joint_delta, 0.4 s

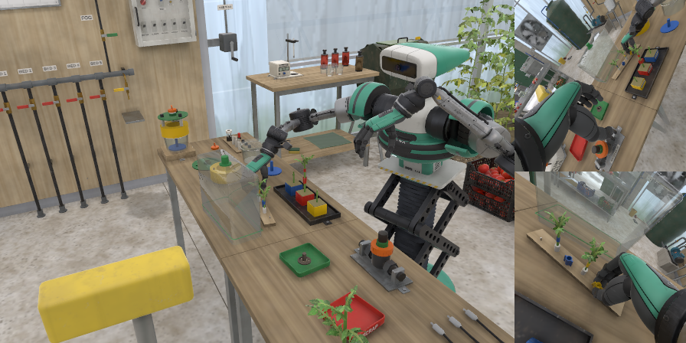R joints 59 63 -46 106 50 -65 52, 597 -285 33, 10 15 -98, 98 -19 7, 5, tips 15 33 124, 21 54 125, 4 52 124, -12 78 122, -28 80 110. L joints 99 52 -52 106 94 -87 4, 496 141 279, 7 -1 -100, -64 76 -5, 58, tips 15 -10 124, 21 -83 126, 4 -83 126, -12 -84 122, -28 -85 109. Torso joints 201. Base. Camera 1436 802 743, -56 -72 -42, -78 63 -5

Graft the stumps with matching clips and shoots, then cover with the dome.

R507500504503506490497495t503515496i500491496m500500500l500501500 L500500500500500500500499t500500500i500500500m500500500r500500500l500499500 B500500500
